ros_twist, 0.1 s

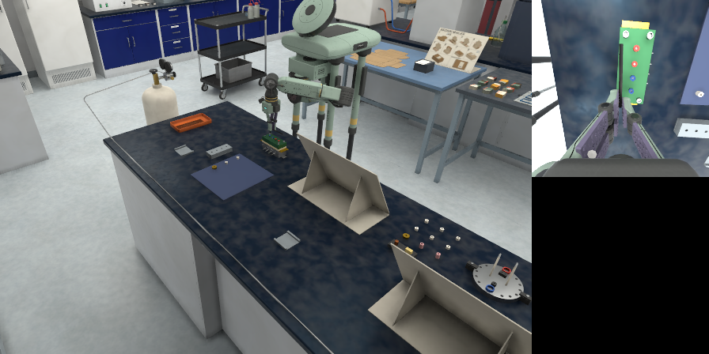R 532 105 119, 0 -1 -100, 100 5 0, 4. Base. Camera 1719 1460 1027, -54 -63 -56, -76 65 0

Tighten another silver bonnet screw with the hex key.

twist: {linear: {x: 0.012, y: 0.003, z: -0.001}, angular: {x: 0.04, y: -0.01, z: -2.25}}
gripper: {position: 0.000}
cmd_vel: {linear: {x: 0.000, y: 0.000}, angular: {z: 0.00}}
